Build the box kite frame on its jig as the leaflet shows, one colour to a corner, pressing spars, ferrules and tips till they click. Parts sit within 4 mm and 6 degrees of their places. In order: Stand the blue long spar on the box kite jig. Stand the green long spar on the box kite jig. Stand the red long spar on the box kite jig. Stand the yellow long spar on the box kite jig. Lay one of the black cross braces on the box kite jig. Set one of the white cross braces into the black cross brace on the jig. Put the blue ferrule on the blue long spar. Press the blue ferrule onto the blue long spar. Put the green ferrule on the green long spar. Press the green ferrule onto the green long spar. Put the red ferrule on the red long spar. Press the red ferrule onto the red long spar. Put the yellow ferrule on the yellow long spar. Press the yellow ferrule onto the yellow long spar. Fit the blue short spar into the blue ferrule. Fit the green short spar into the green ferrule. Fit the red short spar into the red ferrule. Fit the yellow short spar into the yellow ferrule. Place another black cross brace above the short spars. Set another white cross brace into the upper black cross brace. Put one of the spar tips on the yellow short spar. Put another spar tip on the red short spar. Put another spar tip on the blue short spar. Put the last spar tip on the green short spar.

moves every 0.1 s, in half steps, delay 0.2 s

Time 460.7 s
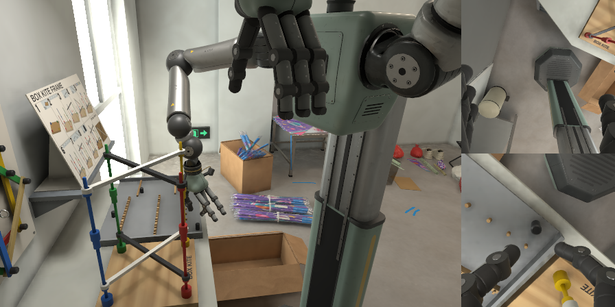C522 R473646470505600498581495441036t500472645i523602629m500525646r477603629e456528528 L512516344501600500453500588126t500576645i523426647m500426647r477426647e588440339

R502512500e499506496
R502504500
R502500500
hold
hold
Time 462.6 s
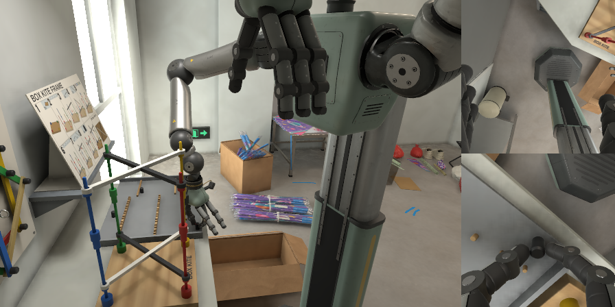C522 R473657470504600497581495441015t500482644i523602629m500514646r477603629e457534526 L512516343501600500453500588126t500576645i523426647m500426647r477426647e588441339

Rt500509497i500497502m500486494r500498502
Rt500516493i500494505m500475487r500496503
Rt500519491i500492506m500472484r500494505
Rt500520491i500495504m500472485r500494505
R502496500i500497502r500493505
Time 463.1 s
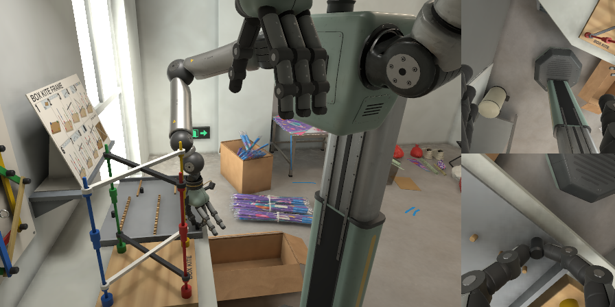C522 R473657471504600497581495441010t500484644i523593637m500511645r477597633e457534526 L512516343501600500453500588126t500576645i523426647m500426647r477426647e588441339

R502488500t500519492i500499501r500493505
R502476500i500499501r500493504
R502458500500496498500t500518492i500498501r500493504
R500436498497492496500i500498501r500493504
R499410496497486494500r500493504
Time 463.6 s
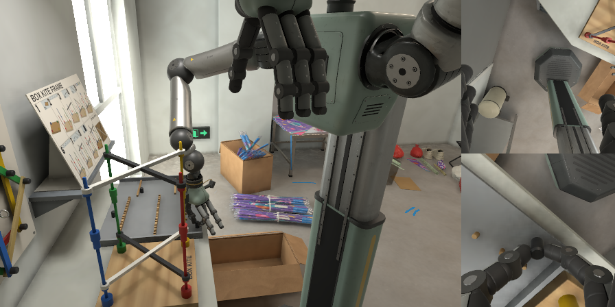C522 R473653471504600497581495442009t500485644i523590639m500512645r477588640e457531528 L512516343501600500453500588126t500576645i523426647m500426647r477426647e588441339

R499388492497480492500r500493504e498436525
R498380488496478491500e499434518
R495380485496478491500e501436516
R495380483497478492500
R496382480499478492500
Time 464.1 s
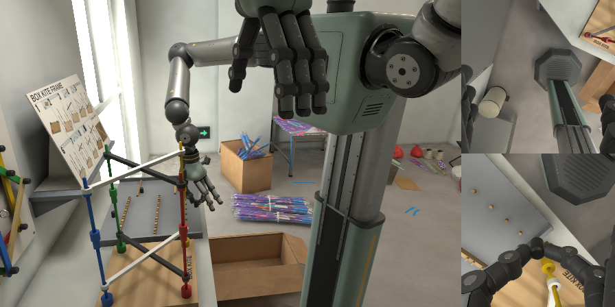C522 R473626469511599494589487456009t500485644i523584643m500512645r477579645e458515536 L512516344501600500453500588126t500576645i523426647m500426647r477426647e588440339

R496382478499478492500
R494382477499478492500
R493380475501476492500e494428479
R495380472501476492500e498404466
R494380468499478494500e506396464
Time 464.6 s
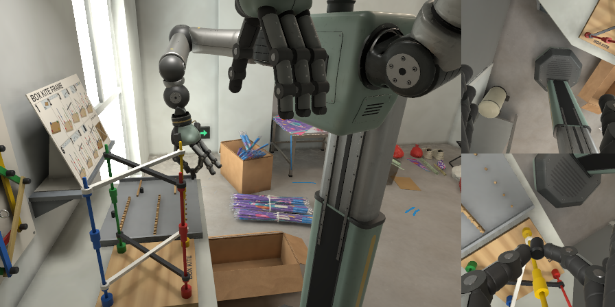C522 R471594463518598494595481476009t500485644i523584643m500512645r477578645e458499536 L512516344501600500453500588126t500576645i523426647m500426647r477426647e588440339

R494384465500480498500e510404464
R490388455500482502500e515398449
R489400449501486508500e516408440
R489426449503492516500e512434441
R494456454502494522500e511446445
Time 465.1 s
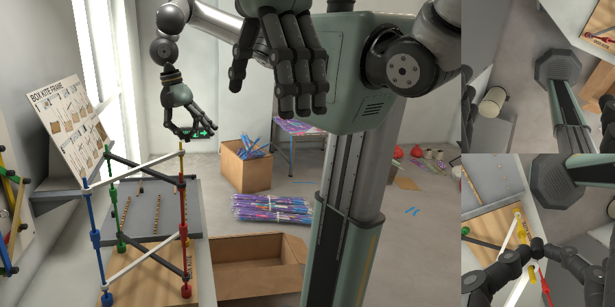C522 R468562453520598498598480495009t500485644i523584643m500512645r477578645e462472525 L512516344501600500453500588126t500576645i523426647m500426647r477426647e588440339

R497488472499496518500e510464464
R500508490500500512500e507478481
R500512500
R501508504
hold
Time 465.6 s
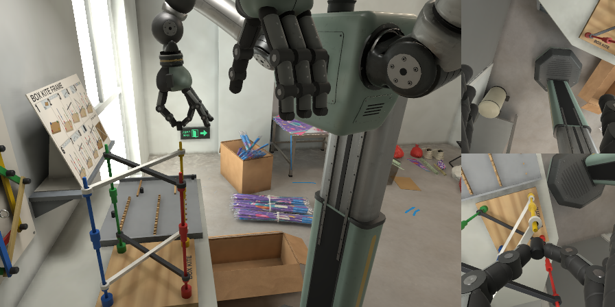C522 R467556445506600501600495498009t500485644i523584643m500512645r477578645e464463517 L512516343501600500453500588126t500576645i523426647m500426647r477426647e588441339

hold
hold
hold
R507518503501500504500
R507536505
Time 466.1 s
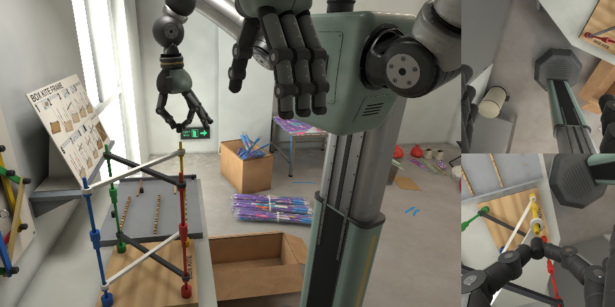C522 R466557445506600500600494498009t500485644i523584643m500512645r477578645e464464517 L512516343501600500453500588126t500576645i523426647m500426647r477426647e588440339

R505532503
R502520498498500502500
R504516497
R504512497
R502506500
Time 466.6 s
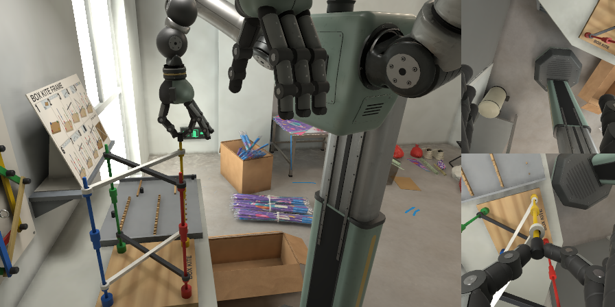C522 R467565445503600500600497498009t500485644i523584643m500512645r477578645e461467515 L512516343501600500453500588126t500576645i523426647m500426647r477426647e588440339

hold
R502500502
hold
hold
hold
R502508502t500523488m500465478
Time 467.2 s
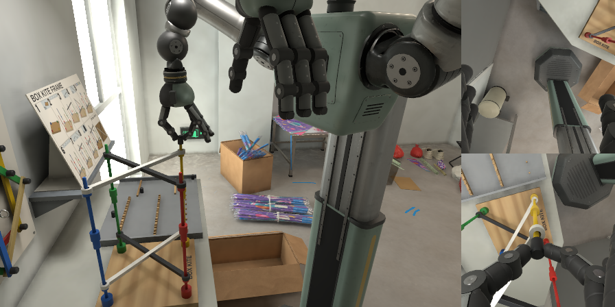C522 R467565445503600500600497498009t500485644i523584643m500512645r477578645e461468514 L512516343501600500453500588126t500576645i523426647m500426647r477426647e588440339

R502516502t500524488m500464477
R502520502t500525487m500463476
R502520502
R502518502
R502516502e496502491
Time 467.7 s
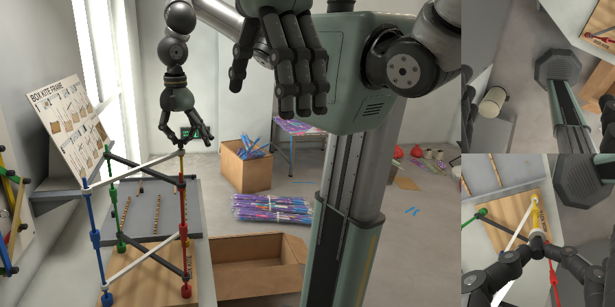C522 R467569445503600500600497498008t500486643i523584643m500512645r477578645e459470513 L512516343501600500453500588126t500576645i523426647m500426647r477426647e588440339

R502508502
R500496502
R502490502
R502488502
hold
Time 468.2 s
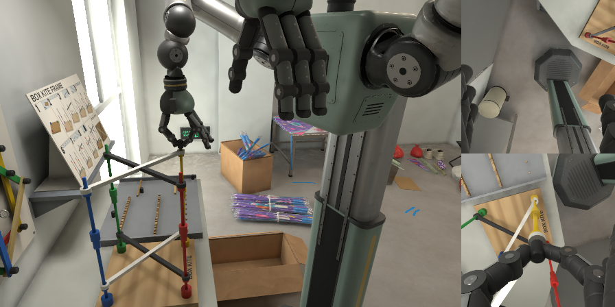C522 R467570445503600500600497498008t500485644i523584643m500511645r477578645e459469513 L511516343501600500453500588126t500576645i523426647m500426647r477426647e588440339

hold
hold
hold
R502490500t500519491i500504498m500472484
R502488500t500507498i500501499m500490496
R504486501t500499500i500499500m500500499
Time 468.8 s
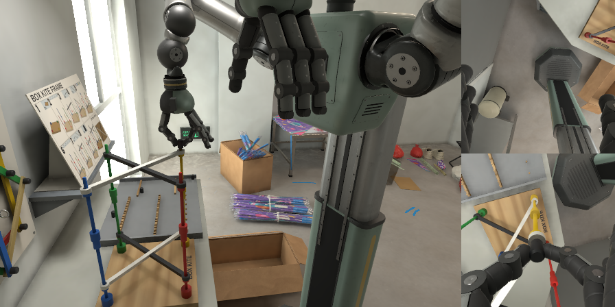C522 R467570445503600500600497498008t500485644i523584643m500511645r477578645e459469513 L512516343501600500453500588126t500576645i523426647m500426647r477426647e588440339

R504482501m500500499
R502470502t500500499m500500499
R497458507t500500499i500502500
R472464537502506500500t500496500i500507496m500505500r500508496
R445478569502514500500t500492501i500512492m500509501r500514492
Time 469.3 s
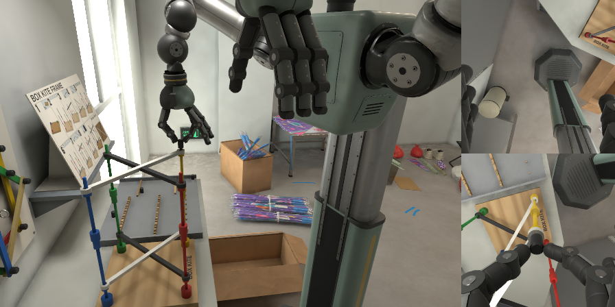C522 R467564445503600500600497498011t500483644i523583643m500513645r477578645e461466516 L512516343501600500453500588126t500576645i523426647m500426647r477426647e588440339

R434512585500520500500t500489501i500512492m500512501r500517489e513528575
R433544589500522500500t500492501i500510492r500515489e508542568
R435564589500526500500i500508494r500511492e503556562
R440570586500530500500r500507495e504558556
R446574583502534502500i500504497e507552552
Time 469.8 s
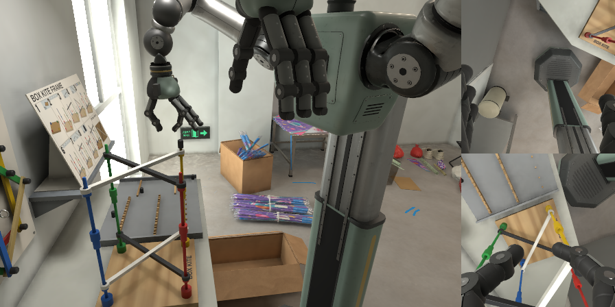C522 R449569467504600499598496479034t500473645i523599632m500525646r477599632e465476535 L512516344501600500453500588126t500576645i523426647m500426647r477426647e588440339

R449574580502534502500r500501499e506562546
R450578582500536502500r500501499e508572545
R451576580500536502500r500502498e509572539
R451580580500538502500e510566531
R451578578500538502500e511558527
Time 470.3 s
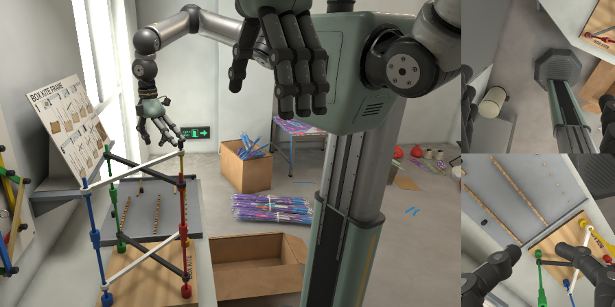C522 R435588487504600498587495451035t500473645i523602630m500526646r477601631e467494549 L512516343501600500453500588126t500576645i523426647m500426647r477426647e588440339

R451580580500538502500r500503497e510554521
R453580577500538502500e504546509
R455580575500538502500e498540500
R455584575500538502500
R456586571500538502500
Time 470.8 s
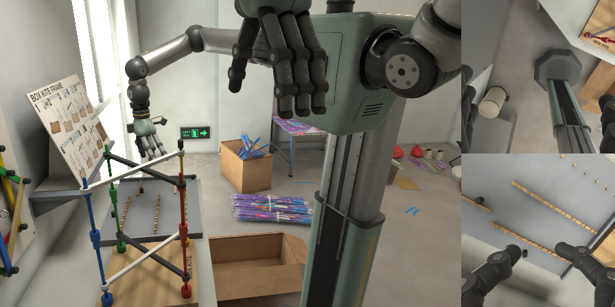C522 R421611509504600496564495423035t500473645i523602630m500526646r477601631e469508554 L511516344501600500453500588126t500576645i523426647m500426647r477426647e588441339

R457586569498538502500
R459588564498538502500
R462590560500536502500
R473580543501530504500
R484560525499522504500
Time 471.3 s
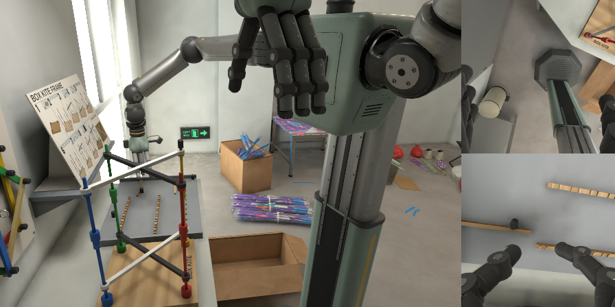C522 R408636529502600495532494405035t500473645i523602630m500526646r477601631e464519546 L511516344501600500453500588126t500576645i523426647m500426647r477426647e588441339

R494544511500514502500
R500528502500508502500
R502516498
R502508500
hold
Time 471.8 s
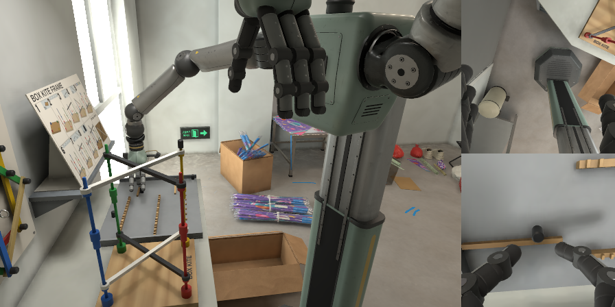C522 R405650534501600495516495401035t500473645i523602630m500526646r477601631e462528540 L512516344501600500453500588126t500576645i523426647m500426647r477426647e588441339

R504498497500500500500
hold
hold
hold
hold
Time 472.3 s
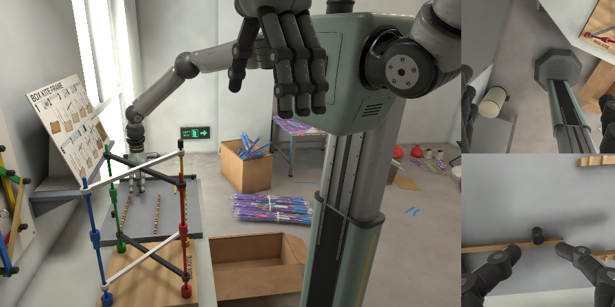C522 R405651534500600495516495401035t500473645i523602630m500526646r477601631e462528540 L512516344501600500453500588126t500576645i523426647m500426647r477426647e588441339

hold
R504496499
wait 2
R506514501t500502500m500499500r500502498
R508530501500502500500t500505500m500495500
R506528499t500509500m500492500
R502514500500500500500t500511500m500490500
R502504500t500505500m500495500
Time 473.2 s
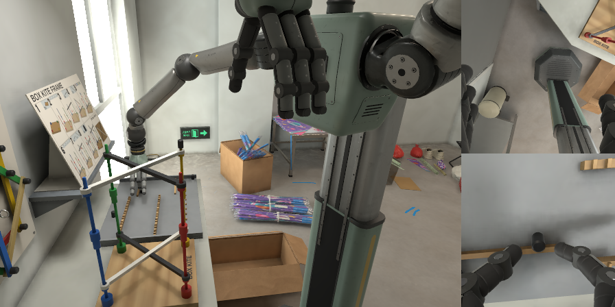C522 R406656534501600495515494401030t500475645i523602630m500523646r477600631e462532538 L512516344501600500453500588126t500576645i523426647m500426647r477426647e588441339

Rt500506498i500500499m500491497r500502499
Rt500501500i500501499m500499500r500503498
Rt500501500
Rt500507498i500501499m500491497r500500499
Rt500515494i500498501m500478490r500496503
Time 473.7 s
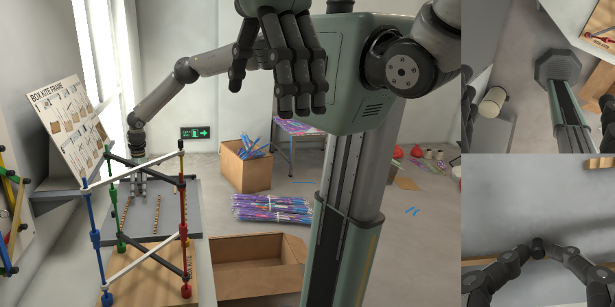C522 R406657534501600495515495401014t500483645i523600632m500515646r477602630e461533537 L512516344501600500453500588126t500576645i523426647m500426647r477426647e588441339

Rt500520491i500495504m500472485r500494505
Rt500519491i500494504r500494505
R502496500t500519491i500496503m500472486r500496503
R502488500i500498502m500472485r500497502
R504474499r500497502
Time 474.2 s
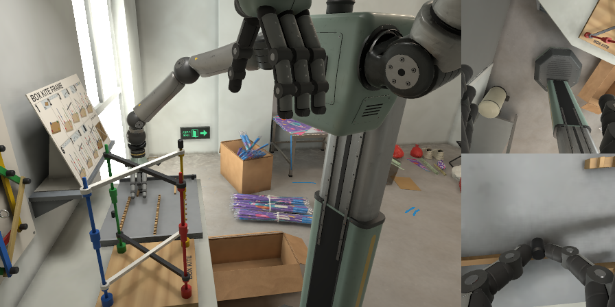C522 R405657534501600495515495401010t500486644i523591639m500513645r477593637e461533537 L511516344501600500453500588126t500576645i523426647m500426647r477426647e588441339

R505456495
R506434491i500499501r500497502
R514410477
R522394462
R529392446
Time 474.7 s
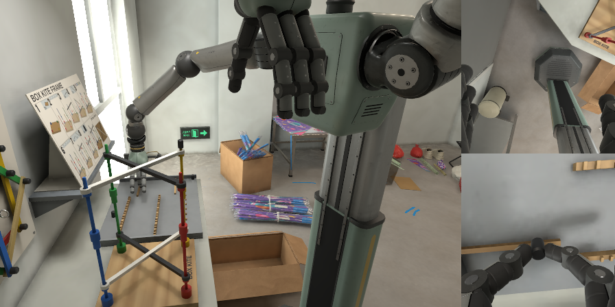C522 R406645533500600495515495401009t500486644i523590640m500513645r477589640e464522546 L511516344501600500453500588126t500576645i523426647m500426647r477426647e588441339

R533394435500498498500
R538398428
R539404424e508466511
R539410422
R542412417
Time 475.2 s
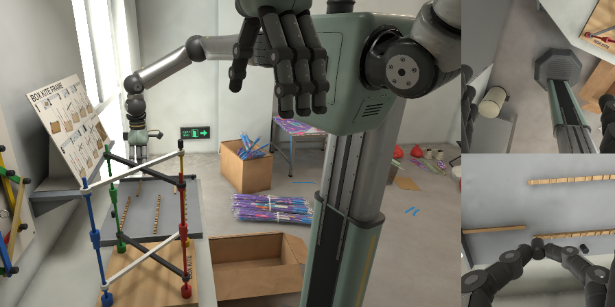C522 R414617516500600494517494402009t500486644i523587641m500513645r477588641e471511555 L512516344501600500453500588126t500576645i523426647m500426647r477426647e588441339

R544416417500498498500
R543416413
R545420411500498498500e476458468
R547420408500496498500e472434458
R545422411502496498500e471434452
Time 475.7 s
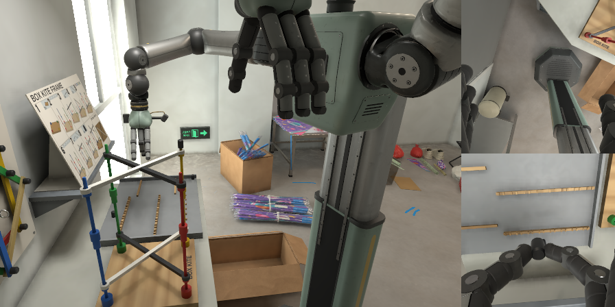C522 R426593494500600494518494402009t500486644i523587641m500513645r477588641e468503552 L512516344501600500453500588126t500576645i523426647m500426647r477426647e588441339

R548426406500494498500e471434442
R550434404500492498500e474432436
R549436402500490500500e477428427
R551442401500488500500e480436422
R553446399500486498500e485438415
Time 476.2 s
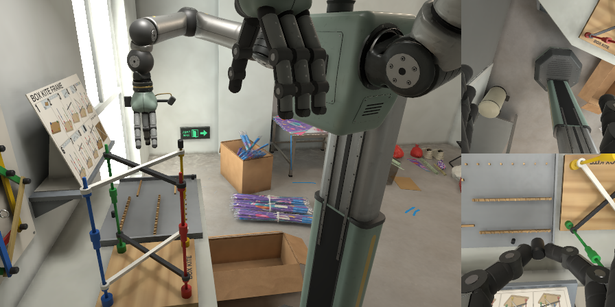C522 R439572465501600495525495403009t500486644i523587641m500513645r477588641e462484536 L512516344501600500453500588126t500576645i523426647m500426647r477426647e588440339

R556450394500484498500e489438406
R554458395498482500500e493448406
R556464392498480500500e493462402
R556468391498478498500e495472395
R556476391500476498500e503474392
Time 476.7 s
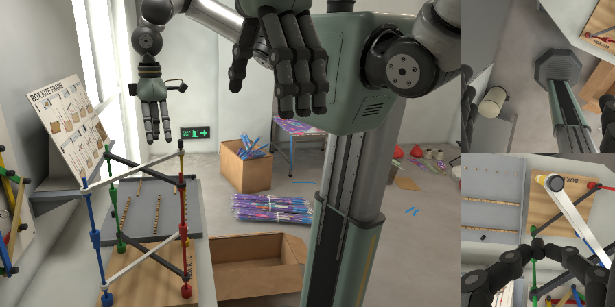C522 R452561440501600496538496408009t500486644i523587641m500513645r477588641e459469511 L512516343501600500453500588126t500576645i523426647m500426647r477426647e588440339

R556480392500474498500
R558480392498474500500
R555484397498474500500
R548490414498476500500e525490410
R535496437498482500500
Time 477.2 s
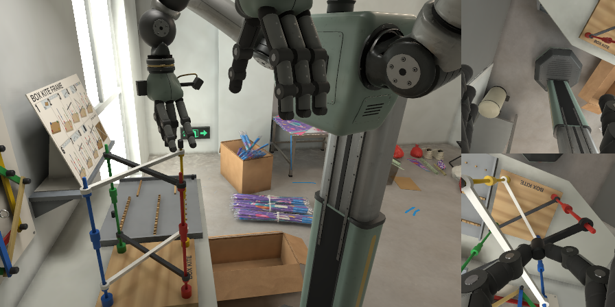C522 R468554409503600496559496419009t500486644i523587641m500513645r477588641e462464481 L512516343501600500453500588126t500576645i523426647m500426647r477426647e588440339

R522504464498488500500
R510512486498492500500
R502512498
R501508504
hold
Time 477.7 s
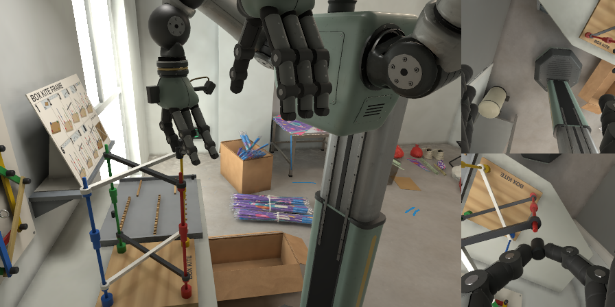C522 R475556395503600497569495428009t500486644i523587641m500513645r477588641e465464470 L512516343501600500453500588126t500576645i523426647m500426647r477426647e588440339

hold
hold
R500498502
R501502504
R501520508502500498500
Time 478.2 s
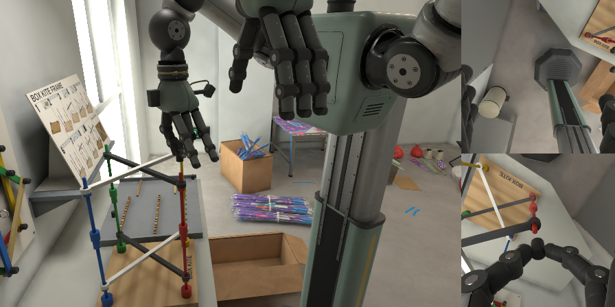C522 R475556396503600496569495428009t500486644i523587641m500513645r477588641e465464470 L512516343501600500453500588126t500576645i523426647m500426647r477426647e588441339

R502534510504500497500
R501530506
R500520502
R500516500
R500514500
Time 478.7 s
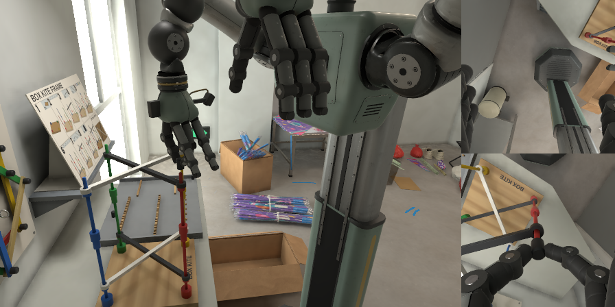C522 R474563396504600498569496428009t500486644i523587641m500513645r477588641e463468469 L512516343501600500453500588126t500576645i523426647m500426647r477426647e588440339

hold
R501500504
hold
hold
hold
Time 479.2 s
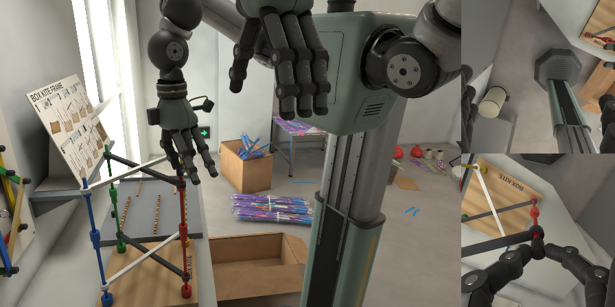C522 R474565396504600498569496428009t500486644i523587641m500513645r477588641e463469468 L512516343501600500453500588126t500576645i523426647m500426647r477426647e588440339

hold
R501500506
R499500506
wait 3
R503508506t500522488m500468482
R503518506t500525487m500465479
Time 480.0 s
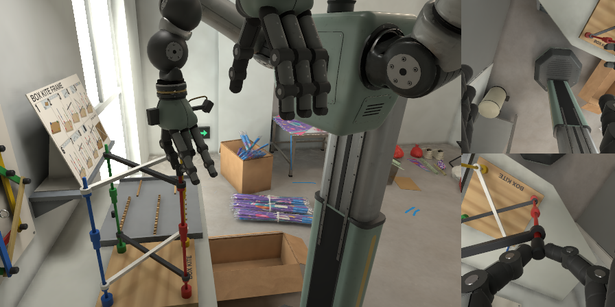C522 R474565396504600498569496428009t500486644i523587641m500513645r477588641e463469468 L512516343501600500453500588126t500576645i523426647m500426647r477426647e588440339

R501520504t500525486m500464478
R500520502
R501518504
R503516504e501504492
R501508504
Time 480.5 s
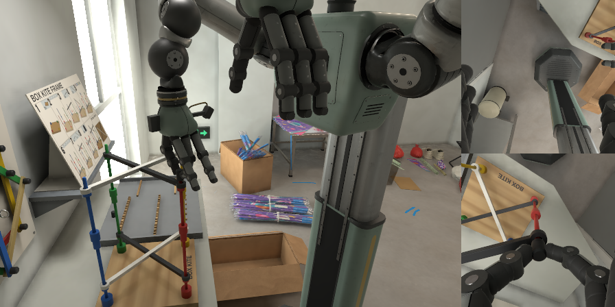C522 R474569396504600498569495428008t500488643i523587641m500513645r477588641e461472468 L512516343501600500453500588126t500576645i523426647m500426647r477426647e588440339

R501500506t500522489
R499498504
R501494504
Rm500463477
hold
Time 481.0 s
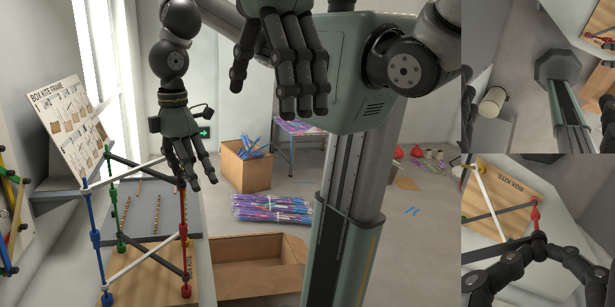C522 R474569396504600498569495428008t500487643i523587641m500513645r477588641e462471468 L512516343501600500453500588126t500576645i523426647m500426647r477426647e588440339

hold
R500494502t500512495m500479491
R500492502t500500499i500501500m500499500
Rt500500499m500501500
R501488504t500500499
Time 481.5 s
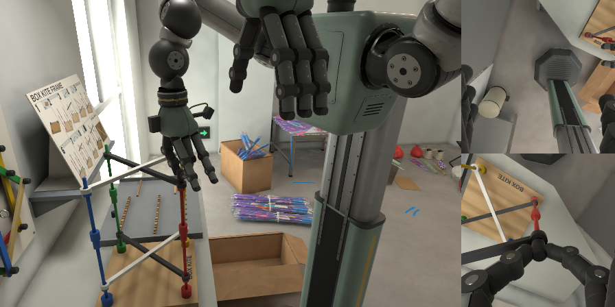C522 R474569396504600498569495428009t500487643i523587641m500514646r477588641e462471468 L512516343501600500453500588126t500576645i523426647m500426647r477426647e588440339

R501472504500498500500t500500499i500500501
R501452508498494500500t500499500i500499501m500499499
R496422521490480500500t500495501i500501499m500504500r500502499
R489402543481464497500t500490501i500507495m500509500r500508494
R480418579479452496500t500489502i500506496m500510501e495468631
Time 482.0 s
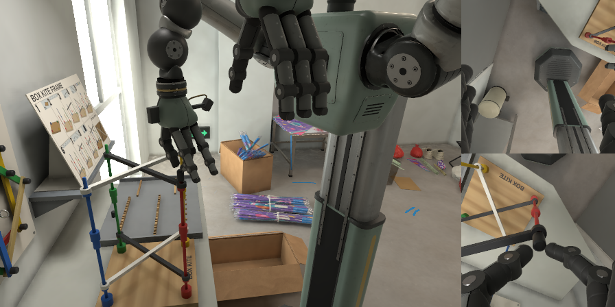C522 R473558398504600495574493433014t500484643i523587641m500516646r477588641e463465474 L512516343501600500453500588126t500576645i523426647m500426647r477426647e588440339

R469452611479444494500i500512491r500507495e493492652
R465488622480444491500t500495501i500508494r500509493e492520648
R465516622484448491500t500497500i500505496r500507494e496536635
R466534618488452492500i500504497
R469544613491454494500i500505496
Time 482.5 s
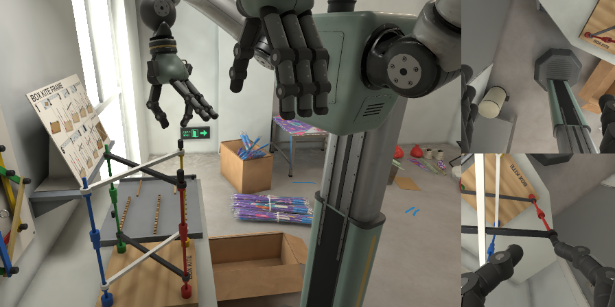C522 R467547422515597481594480474034t500474645i523596635m500525647r477599632e462465513 L512516344501600500453500588126t500576645i523426647m500426647r477426647e588441339

R471550611493458493500i500505496r500503497
R473552610495460493500
R475554610495464493500e506550558
R477558610497468494500r500504496
R479560609499470496500i500502498
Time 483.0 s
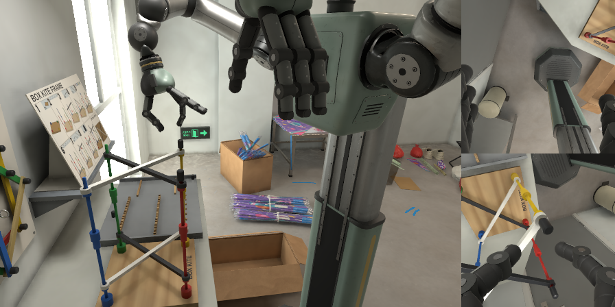C522 R458560453530594482595473516035t500473645i523601630m500525647r477600632e464479537 L512516343501600500453500588126t500576645i523426647m500426647r477426647e588440339

R483560609499474496500
R485562608500478498500
R487564608500482500500e518528535
R493564607502486500500
R495566607502490502500
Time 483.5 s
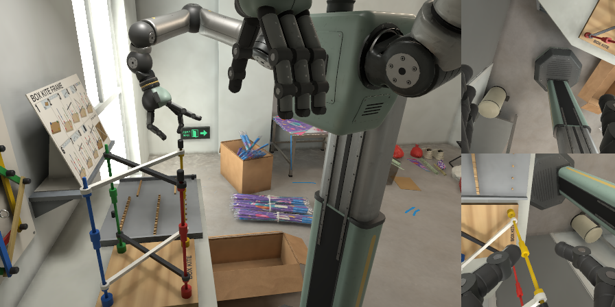C522 R453578483538591487587469539035t500473645i523601631m500526647r477600632e469490550 L511516344501600500453500588126t500576645i523426647m500426647r477426647e588441339

R497568606503496504500e531562549
R500568604503500506500e537564548
R505570605505504505500e541556546
R506572604505508507500
R510570600506510509500
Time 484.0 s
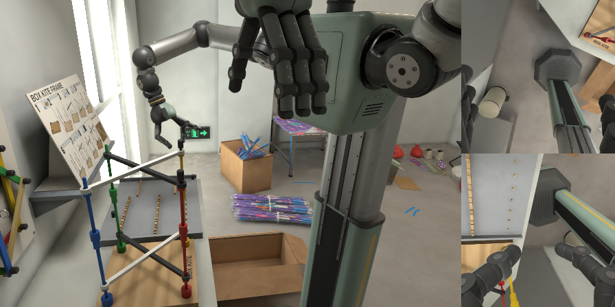C522 R451597512538592489585470544035t500473645i523601631m500526647r477600632e479505563 L511516344501600500453500588126t500576645i523426647m500426647r477426647e588441339

R514574599506514509500e551538536
R514576599506516511500e548526532
R513574597508516513500e538506522 Le495498497
R513576597510516512500e529498517
R515588605511518516500e525498516
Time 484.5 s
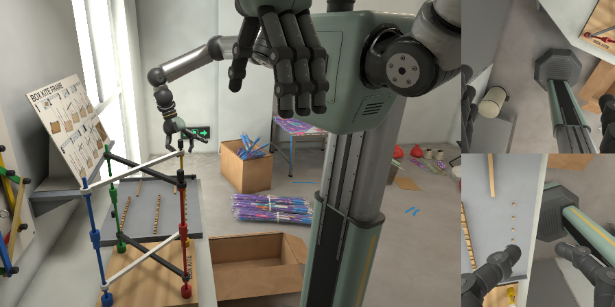C522 R454618540530595489592475532035t500473645i523601631m500526647r477600632e492514572 L512516344501600500453500588126t500576645i523426647m500426647r477426647e588440339

R515594607511518518500e518496511
R512588589512514520500e505496503
R509572561512508520500e496500499
R509558539513504518500e491504497
R505542515511500514500e489502496
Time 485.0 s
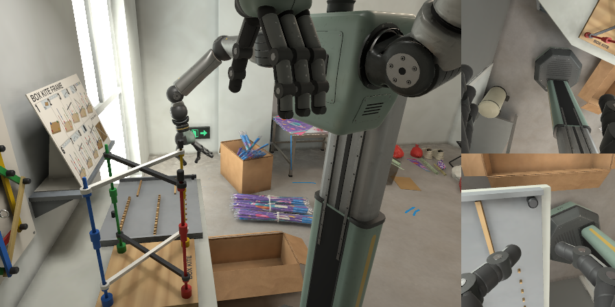C522 R457641565515599495598486517035t500473645i523601631m500526647r477600632e495514574 L512516344501600500453500588126t500576645i523426647m500426647r477426647e588440339

R505528503506500511500e489506496
R504518499e491504496
R502508500
hold
hold
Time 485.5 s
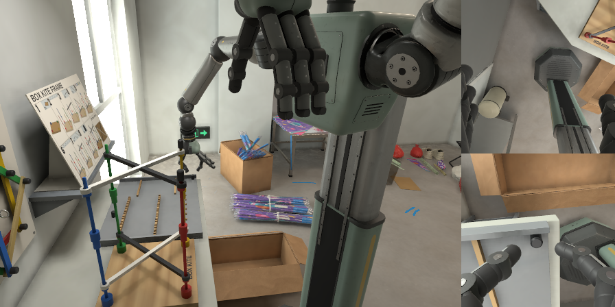C522 R457651569506600501599494515035t500473645i523601631m500526647r477600632e493515572 L511516344501600500453500588126t500576645i523426647m500426647r477426647e588441339

R502498500
hold
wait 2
R504498497
R503498495
hold
